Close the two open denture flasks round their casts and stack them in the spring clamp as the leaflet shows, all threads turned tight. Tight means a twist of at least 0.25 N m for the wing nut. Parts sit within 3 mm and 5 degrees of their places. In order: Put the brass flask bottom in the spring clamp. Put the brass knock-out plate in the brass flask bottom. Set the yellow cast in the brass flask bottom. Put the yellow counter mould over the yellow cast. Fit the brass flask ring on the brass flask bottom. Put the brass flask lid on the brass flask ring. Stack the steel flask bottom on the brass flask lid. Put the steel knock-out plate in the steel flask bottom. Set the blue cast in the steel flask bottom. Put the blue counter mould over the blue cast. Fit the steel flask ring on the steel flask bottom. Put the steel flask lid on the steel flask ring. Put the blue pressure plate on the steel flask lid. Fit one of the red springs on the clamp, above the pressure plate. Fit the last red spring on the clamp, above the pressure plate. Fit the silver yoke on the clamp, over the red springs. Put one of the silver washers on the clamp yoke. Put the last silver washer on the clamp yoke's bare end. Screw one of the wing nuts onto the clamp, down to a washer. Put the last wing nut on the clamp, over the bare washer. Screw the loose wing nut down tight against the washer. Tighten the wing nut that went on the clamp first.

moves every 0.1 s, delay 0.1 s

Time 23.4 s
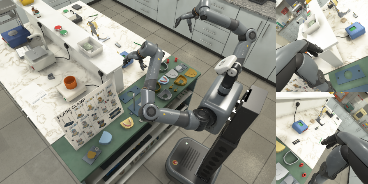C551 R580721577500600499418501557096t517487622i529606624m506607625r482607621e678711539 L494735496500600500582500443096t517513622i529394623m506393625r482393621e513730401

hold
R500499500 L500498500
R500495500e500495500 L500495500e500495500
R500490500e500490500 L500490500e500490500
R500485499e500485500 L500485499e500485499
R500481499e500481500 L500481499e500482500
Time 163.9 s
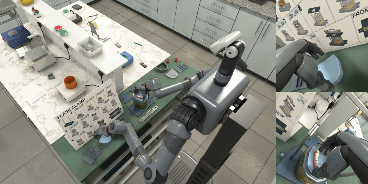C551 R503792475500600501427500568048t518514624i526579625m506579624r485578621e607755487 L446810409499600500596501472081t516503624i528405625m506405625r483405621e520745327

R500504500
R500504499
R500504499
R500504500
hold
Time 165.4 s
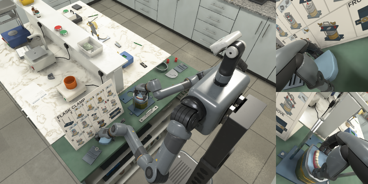C551 R503794475500600501427499568052t517513623i527581625m506582624r484582621e607756487 L447818409499600500596501472081t516503624i528405625m506405625r483405621e521748330

Ri501507500m500502500 Lt500492500i499508500m500508500r501509500
Rt500492500 Lt500488500i499511500m500511500r501511500
Rt500491500i501508500 Lt500496500i500502500m500501500r500505500
Ri501509500 Lt501489501i500505501m500502500r500502500
Rt500490500i501510500 Lt501478499i499509500m500503499r500502500
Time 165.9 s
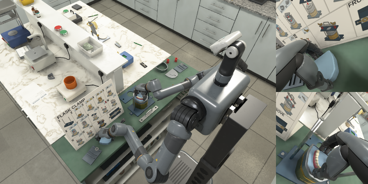C551 R503794475500600501427499568053t517513623i527581625m506584624r484584621e607756487 L447818409499600500596501472069t517496624i527411625m506411625r484412621e521749330

R500502500t500489501 Lt501474498i499514499m500507499r500504500
R500495500t500488500i501511500 Li499514499
R500486500t500487500i501512500 Lt501475497i499515499m500508499
R500481500t500496500i500501500 Lt501475498
R500482500t500505500i499494500e496495505
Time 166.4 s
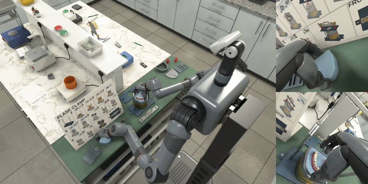C551 R502789475500600501427499568070t517502624i528592625m506584624r484584621e606755487 L447818409500600500596501472066t517494624i527412625m506412624r484412621e521748330

R500490500t500507500i499492500
hold
hold
L500500500
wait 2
R498499514t500494500i501506500m500506500r499507500 L501487501
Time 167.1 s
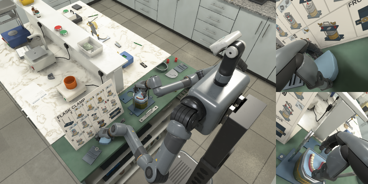C551 R502786475500600501427499568059t517509624i527584625m506584624r484584621e605754488 L447818409500600500596501472066t516494624i527412625m506412624r484412621e521748330

R496499529500501500500t500489500i501511500m500512500r499512500 L505474502500501500500
R494500543t500484500i502516500m500516500r499514500 L517470509500503500500
R494501550t500487500i501513500m500513500r499511500 L530473516500504500500e502494491
R496501555500501500500r499508500 L538475520500505500500
R500502555 L542477521500506500500
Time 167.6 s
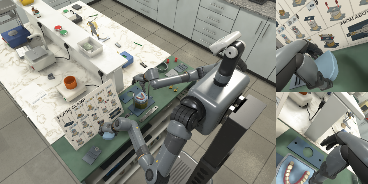C551 R499787498501600501428500569094t517492623i529603625m506602625r483600621e606750495 L457804415499600501594501467066t516494624i527412625m506412624r484412621e522745325

R508505553500501501500e513490516 L543478522500507500500
R516507551e519492516 L543477522500507500500
R524510548500501501500e524495513 L543477522499507499500
R530512544500502500500e528497510 L543478522499507499500
R533513541e530497508 L542479524500507500500
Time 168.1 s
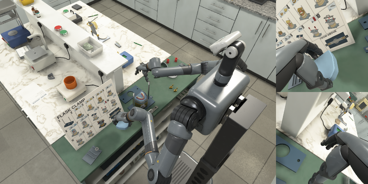C551 R509792524501600500429500571095t517491623i529603625m506602625r482602621e617746502 L481792426499600500590501455066t516494624i527412625m506412624r484412621e524748327

R534514540e530496507 L542482526500507500500
R534514540500501500500e529495506 L541485529500507499500
R534514540e526494506 L540489531500506499500
R534515540500501500500e524493505 L539493534500506499500
R534515541e522492504 L538496537500506499500
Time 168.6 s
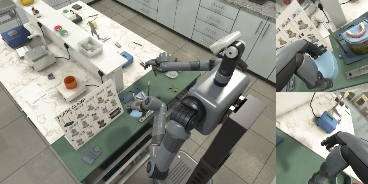C551 R527799546501600500430500572095t517491623i529603625m506602625r482602621e631743506 L502785442499600500584501445066t516494624i527412625m506412624r484412621e523756339

R535514540500501500500e519492504 L536499538500506500500
R534513540e516492504 L532500540500507500500
R533514539501501500500e513492504 L521499544500508499500
R531513537501502500500 L507499547500508499500t503474498m500507500
R526511530 L489500544501507500500
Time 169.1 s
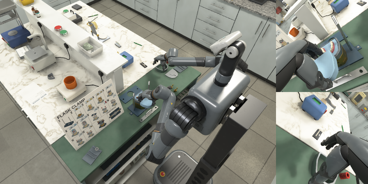C551 R544807567501600500432500573095t517491623i529602625m506602625r482602621e639739508 L516784465499600500576500435066t516494624i527412625m506412624r484412621e521763363

R518507522 L475500538501506500500
R510504511 L472499528501505500500
R503500503 L477498519501503500500
R500499499500500500500 L487499508
R500499499 L496499502501501500500
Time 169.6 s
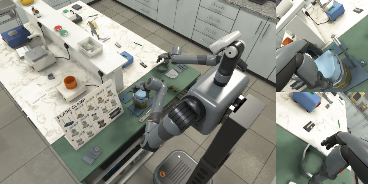C551 R549809573501600500432500573095t517491623i529602625m506602625r482602621e640738509 L505784479499600500571501429066t517494624i527412625m506412625r484412621e516761374

hold
hold
hold
L499502500
L499504500500499500500
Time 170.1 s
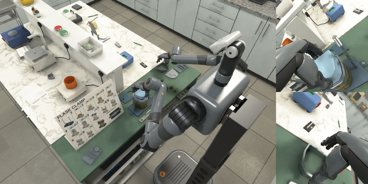C551 R549809573501600500432500573095t517491623i529602625m506602625r482602621e640738509 L505785479499600501570501429066t517494624i527412625m506412625r484412621e516761374

L500505500
L501505500t501474498i499514500r500504500
L500506500
L500505500
L500505500e497498499
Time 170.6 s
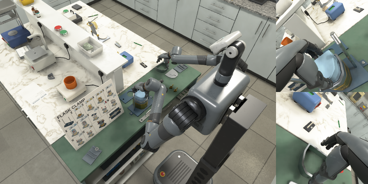C551 R549809573501600500432500573095t517491623i529602625m506602625r482602621e640738509 L505788479499600500571501429066t517494624i527412625m506412625r484412621e516761373

L500504500
L500504500
L500505499
L500505499
L500504500
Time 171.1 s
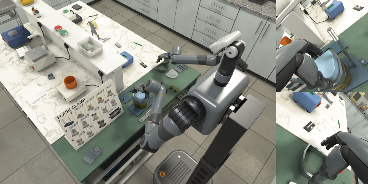C551 R549809573501600500432500573095t517491623i529602625m506602625r482602621e640738509 L505791479499600500571501429066t517494624i527412625m506412625r484412621e516761372

L500504500
L500504500
L500504500
hold
hold
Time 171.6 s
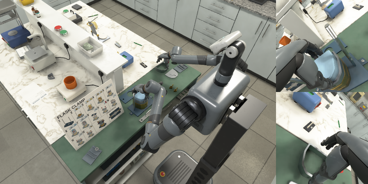C551 R550809573501600500432500573095t517491623i529602625m506602625r482602621e640738509 L505792479499600501571501429066t517494624i527412625m506412625r484412621e516761372

hold
R499508501 L500503499t501482499i500510500m500505500r500503500
R498516501500500501500 L500504499t500495500i500503500m500501500r500501500
R498518500 Lt500501500i500499500m500499500r500499500
R499516500 Lt500501500i500499500m500499500r500498500
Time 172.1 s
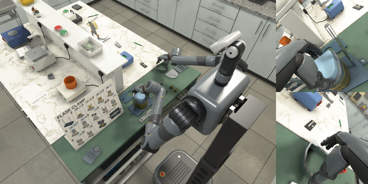C551 R549814573500600500432500573095t517491623i529602625m506602625r482602621e638740507 L505792479499600501571501429068t516496624i527411625m506411625r484412621e516761372

R500510500 Lt500501500i500498500m500498500r500498500
Lt500502500i500498500m500497500r500497500
Lt500504500i500496500m500496500r500496500
Rt500505500i500498500m500497500r500498500
Rt500507500i499492500m500492500r501493500 Li500498500
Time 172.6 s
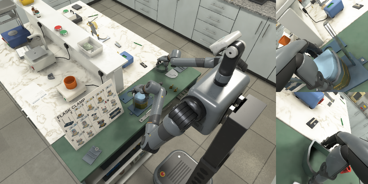C551 R549817573500600500432499573093t517492623i529602625m506602625r482602621e637741507 L505793479499600501571501429076t516500624i528407625m506407625r483407621e516761372

Ri499489500m500489500r501489500 Lr500499500
Rt500506500i500497499m500495500r500496500
Rt500504501i500501500m500500501r500496500
Rt500514502i500497501m500499500r500500499
Rt500523501i499489502m500495500r500499500
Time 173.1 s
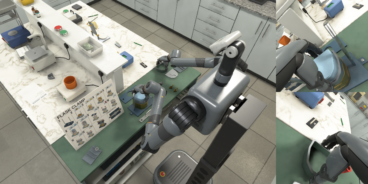C551 R549817573500600500432500573083t517497623i528596625m506596625r483595621e637741507 L505793479499600501571501429078t516501624i528407625m506406625r483406621e516761372

Rt501530500i499485502m500492500r500497500
Rt501528500m500491500r500495501 L500499500
Ri499486501 L500491500
L500482501
L500479501
L500482500
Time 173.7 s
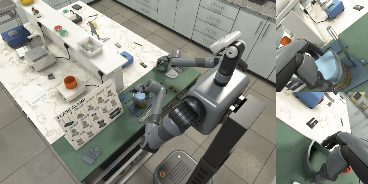C551 R549817573500600500432499573080t517499624i528595625m506596625r483596621e637741507 L505788479499600501571501429078t516501624i528407625m506406625r483406621e516761373

L501489500
hold
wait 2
Li500499500m500501500
Lt500503500i500496500m500513497r501507500
Lt501507500i501492500m500535484r503532491
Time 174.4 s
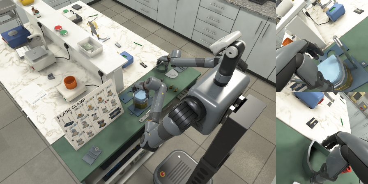C551 R549817573500600500432500573080t517499624i528595625m506596625r483596621e637741507 L505784479499600501571501429078t516501624i528406625m506407625r483406621e515761374

Lt501510499i501490499m500546461r504550468
Lt501509498m500534456r503544453
Li500496499m500516471r501522457
hold
Lm500501495
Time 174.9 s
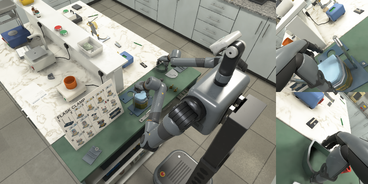C551 R549817573500600500432500573080t517499624i528595625m506596625r483596621e637741507 L505784479499600501571501429071t517512622i529395624m506456580r487460573e515761374

Lr500500496
Lm500500496r500500498
hold
hold
hold
Rt503527500i499487501
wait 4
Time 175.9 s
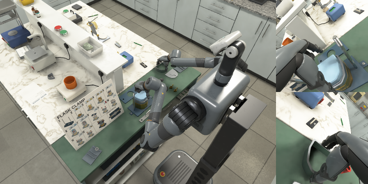C551 R549817573500600500432500573080t517499624i528595625m506596625r483595621e637741507 L505784479499600501571501429071t517513622i529394624m506456575r487460567e515761374

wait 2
R499486499 L499487500t500489502i500504501
R497473496 L498473498t500484501i499509501
R488467484500499500500 L492467489t500483496i499511501
R480469469 L485472478t500486492i499513498
R474471459e502500499 L477486467t500487485i499512493e491495472
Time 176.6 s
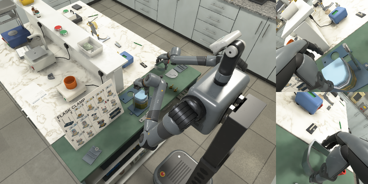C551 R545806567500600500431500573080t518499624i528595625m506595625r483595621e640739508 L502773475499600501571501429046t517494619i528407625m506456575r487460567e513760373

R472473457500499500500e498502499 L471501460t500490488i499513487
R472476457t500527499i499487501r500496500e494504498 L469510458t500496493i499512486
R473477458500499500500e491505498 L470513459t500501500i500504495
R474477458e488505498 L471514460t500495499i500503500m500500499r500500499
R474476458500499500500e484505498 L471514460t500498499i500500498m500500501r500500499
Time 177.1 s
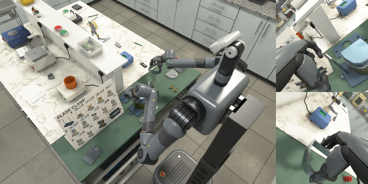C551 R530793544500600500431500572080t517499624i528595625m506596625r483595621e637742507 L486777454500600501571501429030t517485609i527422612m506456575r487460567e513755349

R473476458500498500500e481505498 L471514459t500497499i500503498m500500499
R472478457e478505498 L470514458t500493498i499509495m500500497r500500498
R470480458e473506497 L470514459t500500499i500498500m500499500r500500501
R468485458500499500500e469506495 L470514460t500502500i500499500m500500501r500500501
R466488459e466505493 L471513461
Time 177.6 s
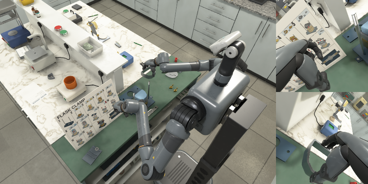C551 R515783522500600501429499571080t517499623i528595625m506596625r483596621e624745505 L470785432499600501571501429024t517481607i527424609m506456574r487460566e518747329

R465491459500499500500e463504491 L474512464500499500500
R465495458e463503488 L479510470i500500499
R467498457500499500500e465503486 L484508478
R476498453500498500500e472504485 L491504488
R488498451e481507484
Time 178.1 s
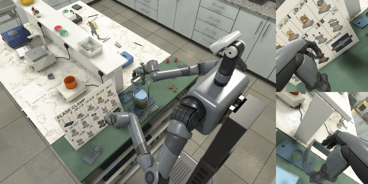C551 R498781498500600501428500569080t517499623i528595625m506596625r483596621e605747498 L459790418500600501571501430027t517483608i527424609m506456575r487460567e521741321

R504498451500499501500e495509486
R517498455e505511489
R520498464
R516498474499499500500
R508499486t501527500i500487501r500495501
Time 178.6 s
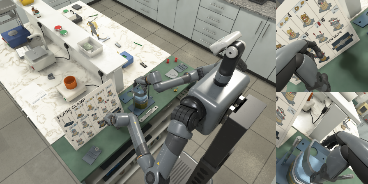C551 R504780477499600501427499568080t517499623i528595625m506596625r483596621e606752492 L460790418499600501571501430027t517483608i527424609m506456575r487460567e521741321

hold
hold
hold
hold
hold
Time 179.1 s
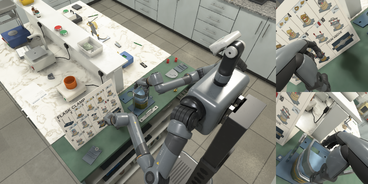C551 R504781476499600500427499568080t517499624i528595625m506595625r483595621e606752492 L459790418500600501571501430027t517483608i527424609m506456575r487460567e521741321

L501499499
R501498500 L501499499
hold
L501500500
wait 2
R500499499501500500500
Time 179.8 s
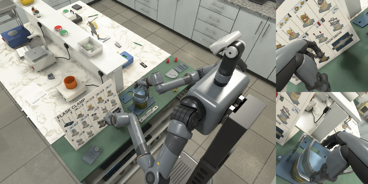C551 R504780476499600500427499568080t517499624i528595625m506595625r483595621e606752492 L460790418499600501571501430027t517483608i527424609m506456575r487460567e521741321

R500502499
R500504499501500499500
R500505499
R500504499
R501504499
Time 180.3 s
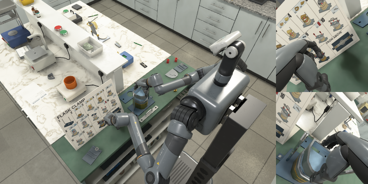C551 R504783476500600501427499568080t517499624i528595625m506595625r483595621e606753491 L460790418500600501571501430027t517483608i527424609m506456575r487460567e521741321

R501504499
R501504500
R500504500
R500504500
R500504500
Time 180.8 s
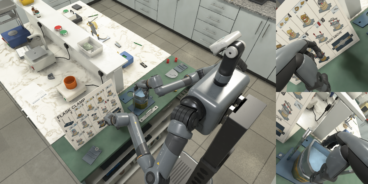C551 R504786476500600501427499568080t517499624i528595625m506595625r483595621e606753491 L460790418500600501571501430027t517483608i527424609m506456575r487460567e521741321

R501504500
R501504500
R501504500
R501503500
R500503500
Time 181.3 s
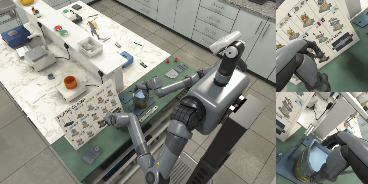C551 R504789476500600501427499568080t517499624i528595625m506596625r483595621e607754490 L460790418500600501571501430027t517483608i527424609m506456575r487460567e521741321

R500504499
R500504499
R500504500
R501503500
Ri500487501r499496501
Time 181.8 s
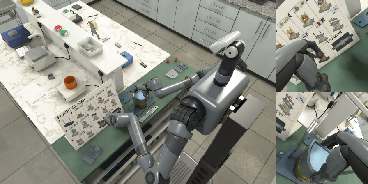C551 R504791476500600501427499568080t517499624i528595625m506596625r483595621e608754490 L460790418500600501571501430027t517483608i527424609m506456575r487460567e521741321

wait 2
R500502500t500515501i500493501m500495500r500498500
R500503500t500501500i500499500m500499500r500499500
Rt500499500i500501500m500501500r500501500
Rt500499500i500502500m500502500r500502500 L500500500
Rt500499500i500502500m500502500r500503500
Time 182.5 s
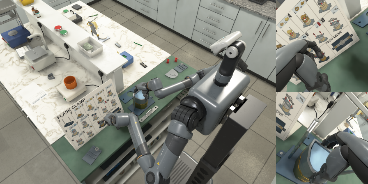C551 R504792476500600502427499568084t517497623i528598625m506597625r483597622e608754490 L460790418499600501571501430027t517483608i527424609m506456575r487460567e521741321

R501499500t500498500i500502500m500503500r500503500
R501491500t500496500i500503500m500503500r500503500e498496504
R500483500t500497500m500502500r500501500
R500480500t500497500i500501500
R500483500t500499500i500499500
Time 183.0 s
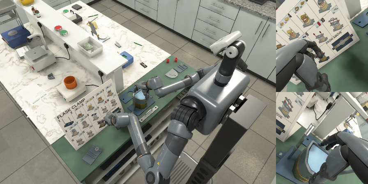C551 R504786476500600501427499568092t517493623i529601625m506600625r483600622e607753491 L460790418499600501571501430027t517483608i527424609m506456575r487460567e521740321

R500489500r500501499
Rm500501500
hold
Ri500501500
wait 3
R499500500
hold
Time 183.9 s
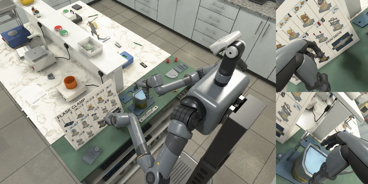C551 R504784476500600501427499568093t517492623i529601625m506601625r483601621e606753491 L460790418499600501571501430027t517483608i527424609m506456575r487460567e521740321

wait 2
Rm500499500
Rt500499500i500501500m500484498r501492501
Rt500497499i500503499m500458484r503470495
Rt500496499i500504499m500447462r504444471
Rt500496499m500461456r504449454
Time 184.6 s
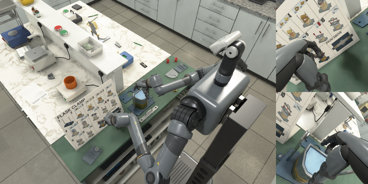C551 R504784476500600501427499568076t517490623i529604624m506561609r485569615e606753491 L460790418499600501571501430027t517483608i527424609m506456575r487460567e521740321

Rm500483466r502471453
hold
Rm500499494
Rr500500496
R499499507t500504501i499494501
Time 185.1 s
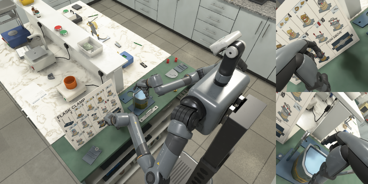C551 R504784476500600501427499568071t516487622i529605624m506544575r487540568e606753491 L460790418499600501571501430027t517483608i527424609m506456575r487460567e521740321

R496497520
R493495534
R491493544t500503501
R493494550e503487518
R496495553e505486519
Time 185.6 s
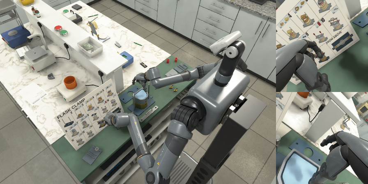C551 R500781494501600501427500568063t517492623i528599625m506544575r487540567e606748497 L460790418499600501571501430027t517483608i527424609m506456575r487460567e521741321

R505499552
R516504548
R527511542
R535514536
R540517530e542498507
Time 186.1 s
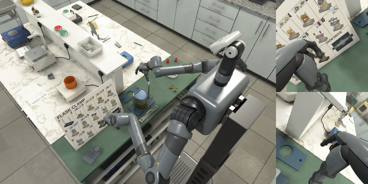C551 R510785519501600501427500568062t517493624i528599625m506544575r487540567e619745504 L460790418500600501571501430027t517483608i527424609m506456575r487460567e521741321

R542519527e543496505
R542519527e542496502
R542519527e540495500
R542519526e538493499
R542519527500500501500e536491498
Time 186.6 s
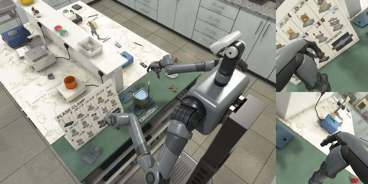C551 R532795533500600501427500568062t517493624i528599625m506544575r487540567e641743505 L460790418500600501571501430027t517483608i527424609m506456575r487460567e521741321

R542519527e534489497
R542519527e530489497
R542519527e527488497
R542519527e524488497
R541518526e521488497
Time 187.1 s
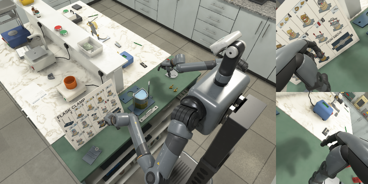C551 R555806548499600501427499568062t517493624i528599625m506544575r487540567e657736503 L460790418499600501571501430027t517483608i527424609m506456575r487460567e521740321

R540519525e518489498
R535516522
R527512518
R517507512
hold
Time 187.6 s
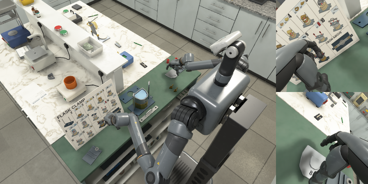C551 R571813559499600501427499568062t517493624i528599625m506544575r487540567e664732503 L460789418499600501571501430027t517483608i527424609m506456575r487460567e521741321

R501501500
hold
hold
hold
R499509499
R498517499
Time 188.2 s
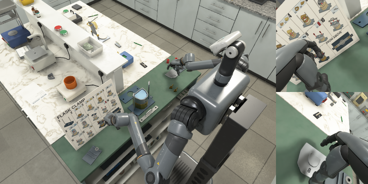C551 R572814559499600501427499569062t517493624i528599625m506544575r487540567e663733502 L460790418499600501571501430027t517483608i527424609m506456575r487460567e521741321

R498517500
R499511500
R500508500
R500507500
R500504500
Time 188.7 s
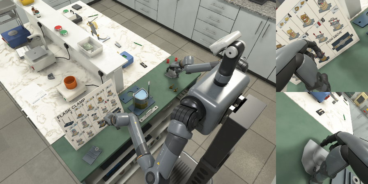C551 R571821559499600501427499568062t517493624i528599625m506544575r487540567e661737501 L460790418499600501571501430027t517483608i527424609m506456575r487460567e521741321

hold
R501503500
Rt501501500
Rt501503500i500495501
Rt501508500i500493500
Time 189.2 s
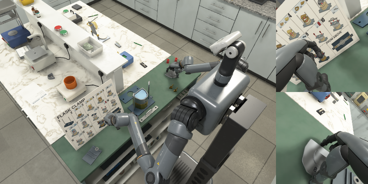C551 R571821559500600501427499568063t516492623i528599625m506544575r487540567e660737501 L460790418499600501571501430027t517483608i527424609m506456575r487460567e521741321

Rt501507500
Rt501507500i500494500
Rt500506501i499494501
Rt500511502i499490502m500500499r500500499
Rt501520502i499481501m500500497r500500497
R501504500t501528501i498475499
